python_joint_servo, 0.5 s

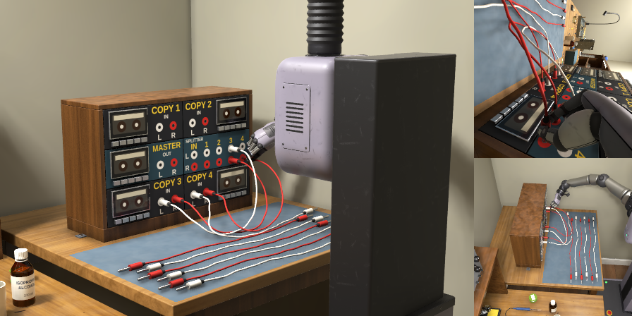R joints 99 55 42 50 5 -58 -157, 604 -366 951, 68 5 -73, -8 100 0, 0, tips 15 32 104, 13 51 106, 5 38 53, -9 36 47. Torso joints 820. Base. Camera -802 1023 1334, 71 -68 -19, -69 -73 0
arm.servo_j([1.736, 0.958, 0.734, 0.870, 0.083, -1.009, -2.743])
arm.gripper.move(0.000)
arm.move_thumb(0.015, 0.032, 0.104)
arm.move_index(0.013, 0.051, 0.106)
arm.move_middle(0.005, 0.038, 0.053)
arm.move_ring(-0.009, 0.036, 0.047)
torso.move(0.820)
base.move(0.000, 0.000, 0.000)

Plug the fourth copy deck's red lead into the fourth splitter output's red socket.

arm.servo_j([1.642, 0.856, 0.769, 0.680, 0.133, -1.081, -2.735])
arm.move_thumb(0.019, 0.074, 0.074)
arm.move_index(0.024, 0.007, 0.069)
arm.move_middle(0.005, 0.038, 0.052)
base.move(0.000, 0.000, -0.001)
